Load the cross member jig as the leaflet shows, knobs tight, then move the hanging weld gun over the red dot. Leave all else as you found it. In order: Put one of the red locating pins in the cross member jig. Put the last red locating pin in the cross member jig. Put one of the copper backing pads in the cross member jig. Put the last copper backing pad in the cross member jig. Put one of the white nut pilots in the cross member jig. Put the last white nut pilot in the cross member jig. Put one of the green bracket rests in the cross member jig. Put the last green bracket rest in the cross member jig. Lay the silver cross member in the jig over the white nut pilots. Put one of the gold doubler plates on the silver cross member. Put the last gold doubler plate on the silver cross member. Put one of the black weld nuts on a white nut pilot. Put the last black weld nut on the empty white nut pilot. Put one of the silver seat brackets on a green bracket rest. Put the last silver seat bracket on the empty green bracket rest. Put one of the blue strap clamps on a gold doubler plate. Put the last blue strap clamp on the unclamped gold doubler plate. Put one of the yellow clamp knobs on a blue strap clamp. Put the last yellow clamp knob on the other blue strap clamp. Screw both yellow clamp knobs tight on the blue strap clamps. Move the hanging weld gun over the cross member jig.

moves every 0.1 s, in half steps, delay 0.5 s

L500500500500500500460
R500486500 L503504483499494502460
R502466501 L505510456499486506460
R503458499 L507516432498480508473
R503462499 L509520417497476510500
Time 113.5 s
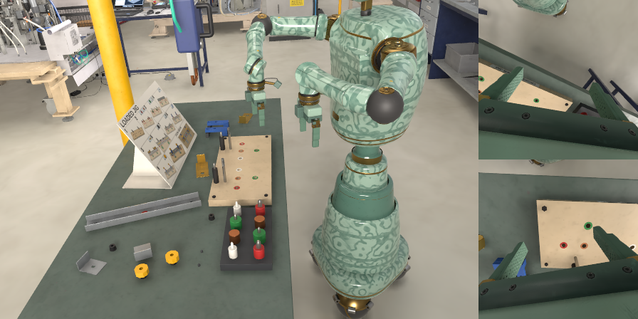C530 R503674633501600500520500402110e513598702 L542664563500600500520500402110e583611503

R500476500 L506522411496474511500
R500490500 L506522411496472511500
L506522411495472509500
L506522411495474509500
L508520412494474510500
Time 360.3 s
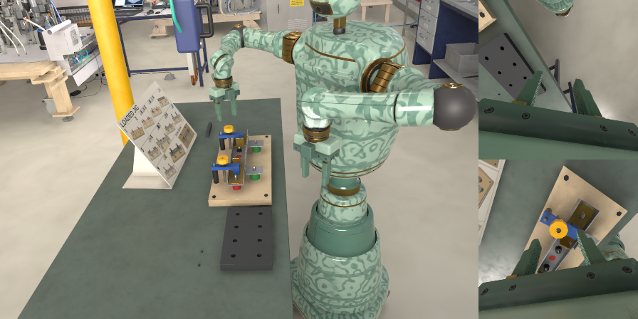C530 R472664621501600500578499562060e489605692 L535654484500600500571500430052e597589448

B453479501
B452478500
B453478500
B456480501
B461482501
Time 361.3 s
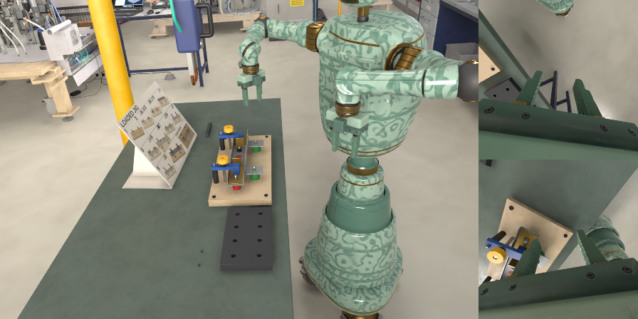C530 R500664655501600500578500563060e516605725 L563654519500600500572500430052e625589482

hold
hold
hold
hold
hold
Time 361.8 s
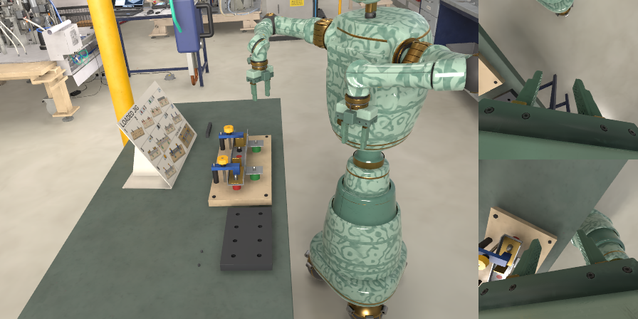C530 R507664664501600500578500563060e524605734 L571654528500600500572500430052e633589491

R492482518505490503500
R484464539509480508500
R478452550510474511500
R474448556511472513500
R470444559512470514500
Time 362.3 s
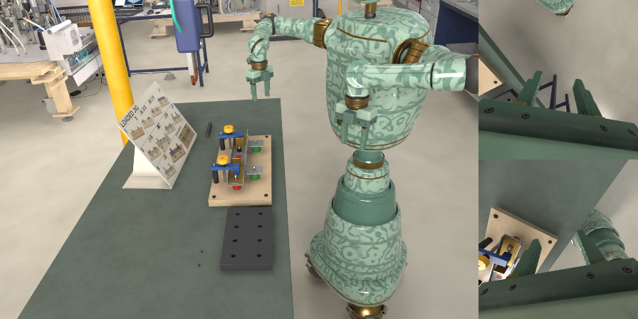C530 R507664664501600500578499563060e524605734 L570654527500600500572500430052e633589491

R470442559512468514500
R470444559512470514500
R472444560511470516500
R471442557510468518500
R471442557509470517500
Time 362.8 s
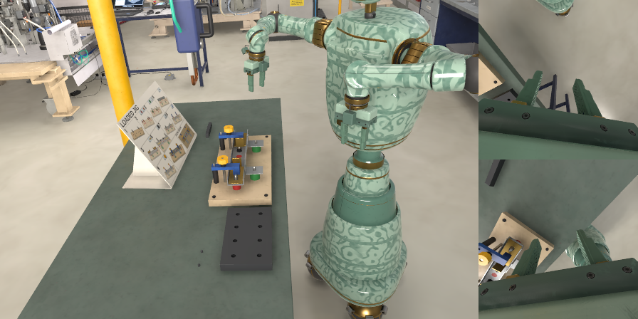C530 R502655674493600506565500576060e530604739 L570654527500600500572500430052e633589491

R471442557509470517500
R469444556506470517500
R470444554506470517500e535516516
R472442555505470519500e534516509
R470442554503470518500e532516509
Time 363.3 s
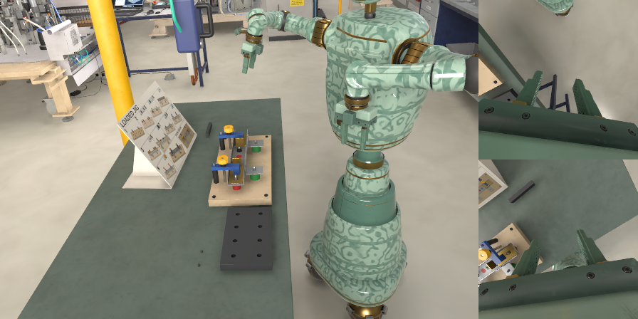C530 R494639689476596510540500592060e541605746 L570654527500600500572500430052e633589491

R471442553501470517500
R474444552501470517500
R471444553500470519500
R471444553499470518500
R472442551497470517500
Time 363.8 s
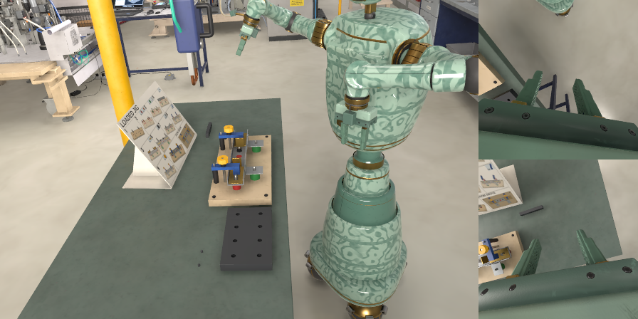C530 R486624705458590505512500599060e552608750 L570654527500600500572500430052e633589491

R475442550496470519500
R475442550494470518500e486500496
R475442550493470517500
R474444547493470517500
R475448546494472515500
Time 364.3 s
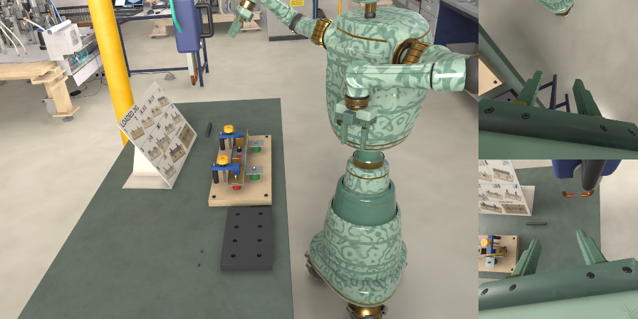C530 R478608719444582490482500598060e557610751 L570654527500600500572500430052e633589491

R480452542495476513500
R485464529497484510500
R490478517497490505500
R496488507
R501496503
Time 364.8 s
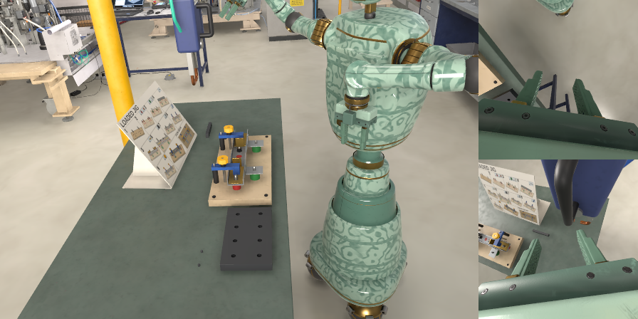C530 R471592733438571467453501588060e552608750 L570654527500600500572500430052e633589491

R502500501502500501500
hold
R498502496
R482516483
R470532468
